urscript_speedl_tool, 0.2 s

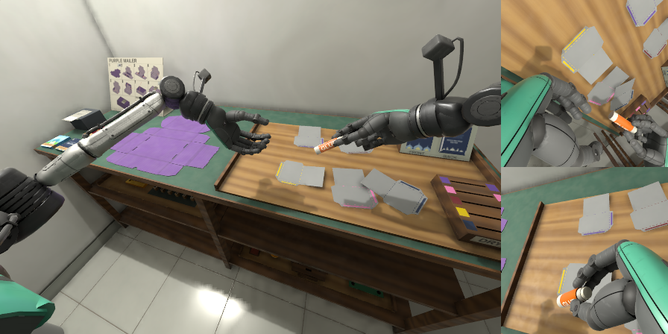R 192 255 357, -82 56 12, 35 33 88, 12, tips 15 32 124, 23 59 125, 6 60 125, -10 43 56, -22 42 51. L 17 234 388, 95 0 -30, -8 -97 -25, 38, tips 15 -20 124, 21 -73 125, 4 -73 125, -12 -74 122, -28 -76 109. Base. Head 18 29. Camera 1205, -5 67 74, 100 7 0

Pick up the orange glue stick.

speedl(in_tool([-0.001, -0.036, -0.020, 0.19, 0.62, 0.23]), a=5) # right
rq_move(255) # right
set_thumb([0.000, 0.000, 0.000]) # right
set_index([0.000, 0.000, 0.000]) # right
set_middle([0.000, 0.000, 0.000]) # right
set_ring([0.000, 0.000, 0.000]) # right
set_little([0.000, 0.000, 0.000]) # right
speedl(in_tool([-0.001, -0.004, 0.038, 0.00, 0.00, 0.00]), a=5) # left
rq_move(153) # left
set_thumb([0.000, 0.000, 0.000]) # left
set_index([0.000, 0.000, 0.000]) # left
set_middle([0.000, 0.000, 0.000]) # left
set_ring([0.000, 0.000, 0.000]) # left
set_little([0.000, 0.000, 0.000]) # left
set_base([0.000, 0.000, 0.00])
set_head([0.00, 0.00])
